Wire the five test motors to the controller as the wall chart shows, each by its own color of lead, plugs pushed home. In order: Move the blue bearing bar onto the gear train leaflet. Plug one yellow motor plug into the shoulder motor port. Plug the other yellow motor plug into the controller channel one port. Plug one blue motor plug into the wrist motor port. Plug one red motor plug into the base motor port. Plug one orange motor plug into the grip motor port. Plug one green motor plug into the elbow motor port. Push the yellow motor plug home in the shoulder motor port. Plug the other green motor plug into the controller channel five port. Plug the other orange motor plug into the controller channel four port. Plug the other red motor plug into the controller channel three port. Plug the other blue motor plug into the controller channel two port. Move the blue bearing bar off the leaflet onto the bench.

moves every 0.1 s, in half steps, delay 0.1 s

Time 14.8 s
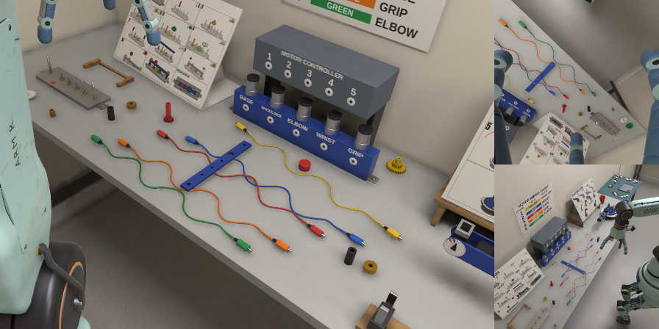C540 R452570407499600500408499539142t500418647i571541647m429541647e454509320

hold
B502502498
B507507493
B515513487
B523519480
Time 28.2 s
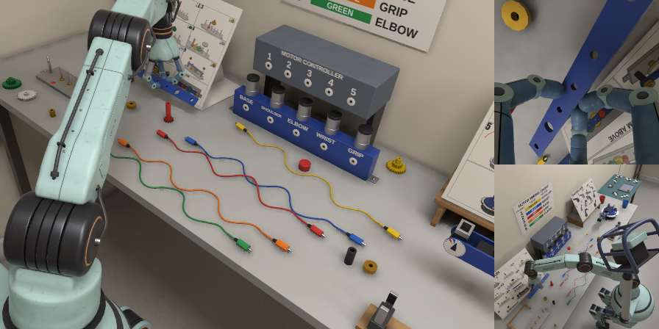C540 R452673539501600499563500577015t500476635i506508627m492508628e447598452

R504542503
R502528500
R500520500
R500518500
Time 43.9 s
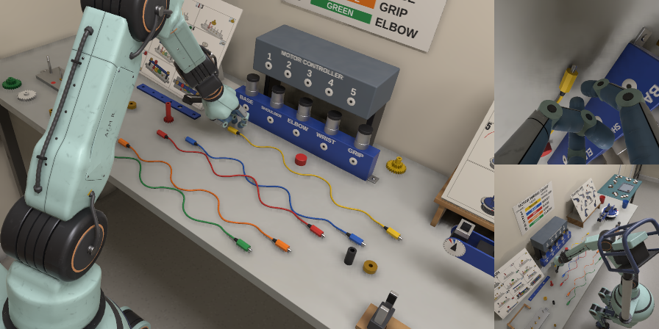C540 R505675503539585535562447558021t500528600i512507646m489507646e460565418

R496458497477500525500t500500501
R494462497477498525500t500501502
R494476499484498518500
R496490500
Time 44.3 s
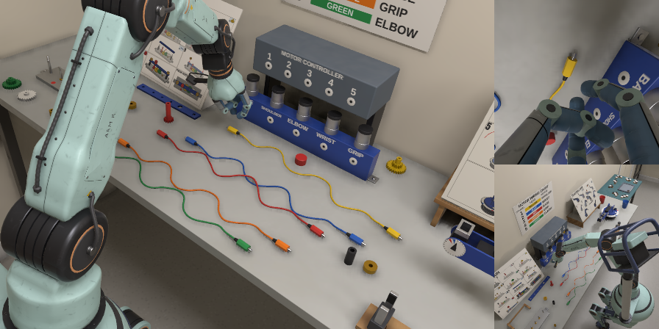C540 R504667502524595522569468564021t500528602i512507646m489507646e460565416

hold
Rt500499498
Rt500496505i508504500m492504500
Rt500488520m491505500
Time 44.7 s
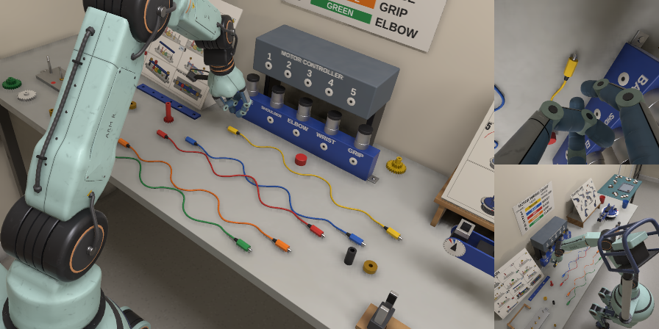C540 R503666502522595520570470565021t500528601i512507646m488507646e461565417

Rt500485525i509505500m491505500
Rt500487516m494503500
Rt500486512i504502500
Rt500476520
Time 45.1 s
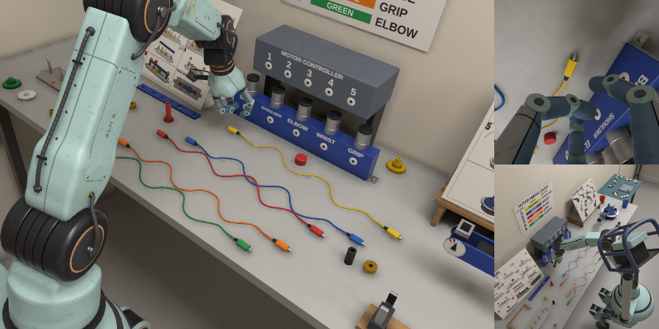C540 R503666502522595520570470565025t500512625i522512646m479512646e461565417

Rt500475519
Rt500474514
Rt500474508
Rt500474505
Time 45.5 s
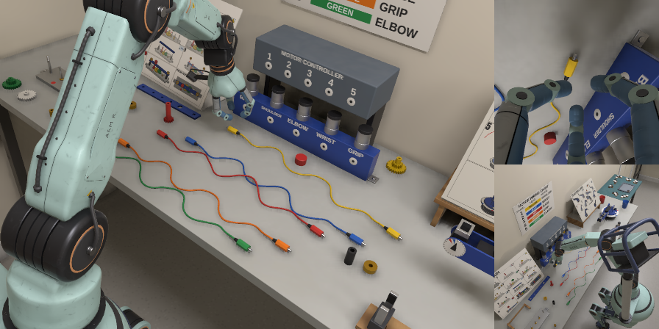C540 R503666502522595520570470565031t500481647i523513646m478513646e461565417

Rt500474502
Rt500474500
Rt500474498
R502498500498500502500t500474496
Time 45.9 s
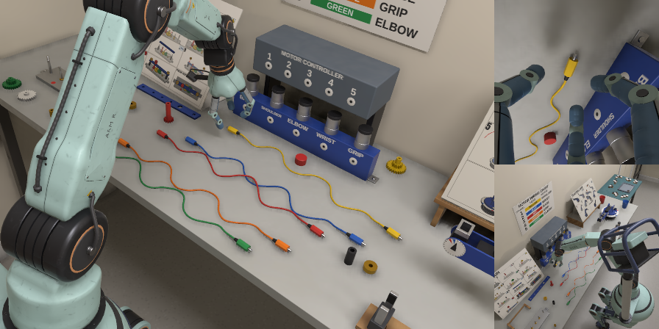C540 R503666502522595520570470565054t500447651i523513646m478513646e461565417

R502480500495498507500t500475493
R502458500489494511500t500475491
R504450500487478512500t500476489
R504456501487460510500t500482491
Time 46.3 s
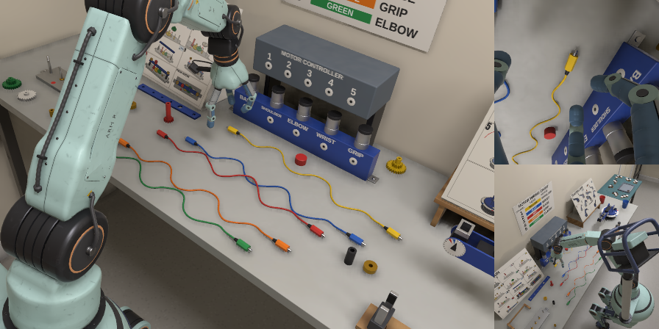C540 R503660502516597516569478569076t500414642i523513646m477513646e461565417

R504472501491448507500t500488493
R506486499496444502500t500492495
R506494499500444500500t500494497
R504494501500444500500t500494497
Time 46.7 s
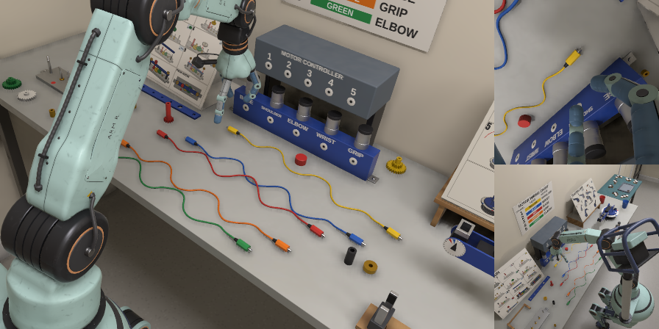C540 R504655502506599515537484591087t500398634i523513646m477513646e463566417

R504494501498444500500t500494497
R504494500498444500500t500494495
R504496501500444502500t500493494
R504496501500444502500t500493493
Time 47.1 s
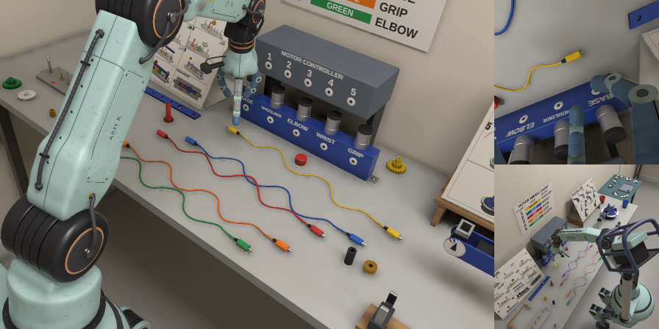C540 R505654502499599516496484599092t500390629i523513646m477513646e465567417

R506496501500446500500t500495496
R504494500500444500500t500495495
R504496500500444500500
R506500501500444500500t500499499
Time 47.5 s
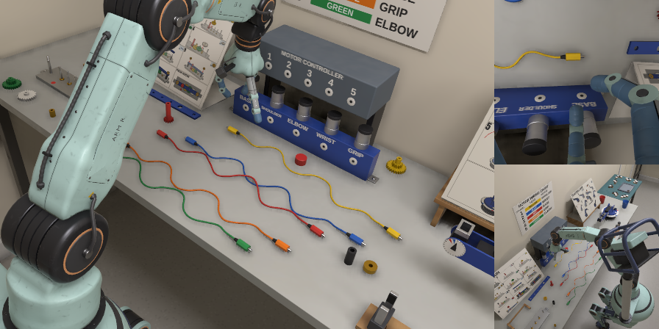C540 R506652502492599515455483588097t500383622i523513646m477513646e467569419

R506512503500448500500
R506526501500454500500
R506540501498468500500t500501501
R508544501500480500500
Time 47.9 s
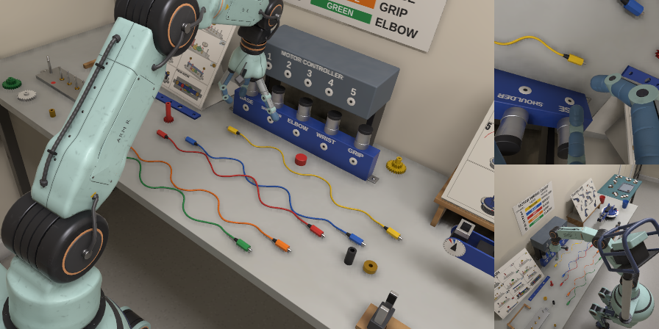C540 R507656502487599511427483566097t500383622i523513646m477513646e470573422

R506530501500490500500
R502510500t500499499
hold
hold
R500514498t500501500
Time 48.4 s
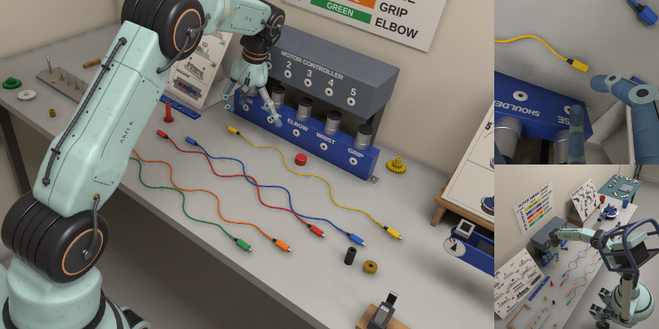C540 R508661502487599510423483561097t500383622i523513646m477513646e472575424

R498528498t500501501
R498538496t500500499
R500540496t500497496
R500536496502502498500t500497497
